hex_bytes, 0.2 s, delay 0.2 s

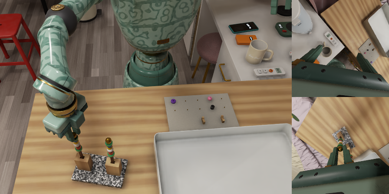R -200 647 401, -2 100 0, 47 1 89, 17. L 529 594 939, 10 90 -42, -74 -22 -63, 110. Base. Camera 874, 0 77 64, 100 0 0

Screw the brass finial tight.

7F78028007FD7FFCFCDF5800800800800800800000800800800
